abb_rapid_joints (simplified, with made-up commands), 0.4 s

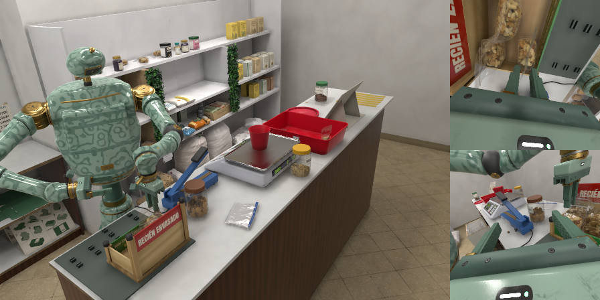R joints 69 46 -103 107 17 30 28, 388 -9 206, 10 99 -4, 99 -10 1, 100. L joints 69 15 -60 63 103 -124 23, 555 131 159, 0 -1 -100, -87 -49 0, 20. Torso joints 531. Base. Camera 1723 -3 942, -84 32 -44, 38 92 -5
T_ROB_R: MoveAbsJ [68.9,46.2,-103.5,107.1,17.0,29.8,28.4], v10, fine, tool0;
T_ROB_R: g_MoveTo 100.5;
T_ROB_L: MoveAbsJ [69.2,14.7,-59.8,63.1,103.4,-124.3,22.9], v10, fine, tool0;
T_ROB_L: g_MoveTo 19.8;
Set_torso [530.9];
Set_base [0.0,0.0,0.0];

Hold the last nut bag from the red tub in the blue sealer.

T_ROB_L: MoveAbsJ [78.0,16.2,-62.0,66.1,117.9,-134.1,33.0], v200, fine, tool0;
Set_base [0.1,-0.2,0.0];
